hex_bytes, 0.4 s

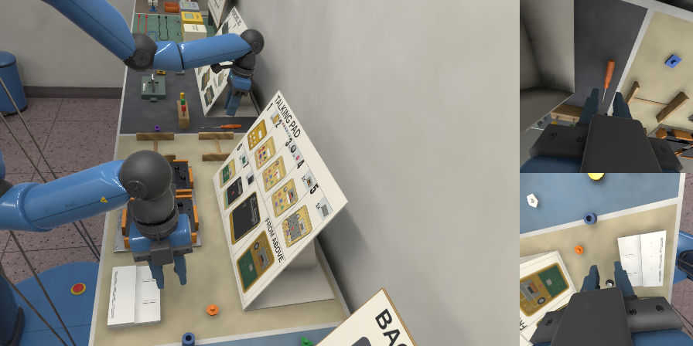R -92 588 471, 15 99 -2, -97 15 -20, 29. L -28 595 1156, -21 98 -4, 25 2 -97, 28. Base. Camera 667, 7 58 81, 99 -12 0

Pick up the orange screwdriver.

800800800800800800B1885A7FE9447CC67780DB3B800800800
